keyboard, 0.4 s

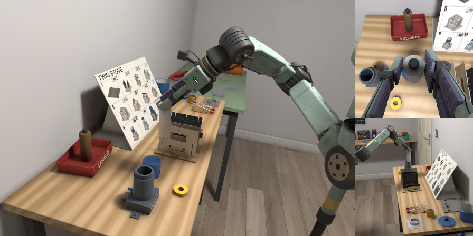R -4 261 677, -65 74 15, 24 1 97, 35. Camera 514, 4 41 91, 100 -10 0

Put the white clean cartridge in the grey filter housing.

> a24 s93 q7 j2 x5
